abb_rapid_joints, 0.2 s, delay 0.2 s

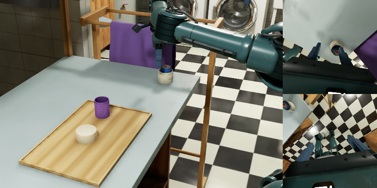R joints 140 38 -109 101 -50 97 -121, 386 -157 326, 0 0 -100, 0 -100 0, 110. L joints 98 25 -101 67 -80 86 -90, 575 159 108, 0 0 -100, 76 -65 0, 58. Torso joints 369. Base. Camera -340 1045 633, 67 -58 -47, -66 -75 0
T_ROB_R: MoveAbsJ [140.0,37.7,-108.8,100.9,-49.8,96.7,-121.0], vmax, fine, tool0;
T_ROB_R: g_MoveTo 110.0;
T_ROB_L: MoveAbsJ [98.3,24.8,-100.9,67.0,-79.9,86.4,-89.7], vmax, fine, tool0;
T_ROB_L: g_MoveTo 58.2;
Set_torso [368.5];
Set_base [0.0,0.0,0.0];

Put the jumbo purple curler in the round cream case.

T_ROB_L: MoveAbsJ [99.1,39.5,-101.1,74.7,-81.5,87.0,-96.5], vmax, fine, tool0;
T_ROB_L: g_MoveTo 62.2;
Set_base [0.0,-0.2,0.0];
